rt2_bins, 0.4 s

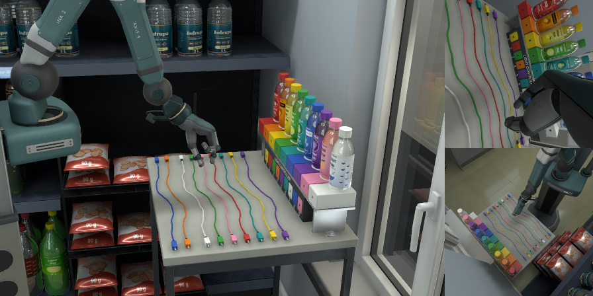R 455 -176 137, 2 -41 -91, 99 12 -3, 10, tips 15 29 125, 15 64 125, 6 44 74. Base. Camera -172 -1384 752, 45 80 -39, 88 -48 1

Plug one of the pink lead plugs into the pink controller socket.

0 113 107 128 128 128 113 228 128 128 128 128 128 128 128 128 128 128 128 128
